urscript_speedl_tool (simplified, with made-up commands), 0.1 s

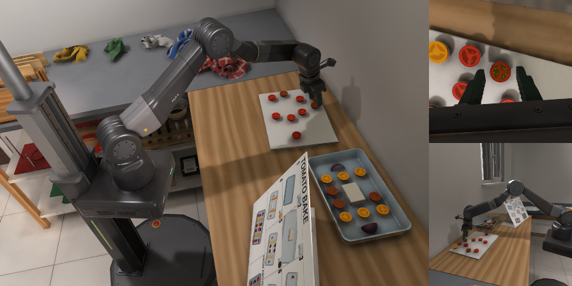R 299 880 1067, 24 97 9, 37 0 -93, 44. Base. Camera 938, -9 71 70, 99 13 0

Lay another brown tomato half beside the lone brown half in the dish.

speedl(in_tool([-0.011, -0.009, 0.065, 0.00, 0.00, 0.00]), a=5)
rq_move(152)
set_base([0.000, 0.000, 0.00])
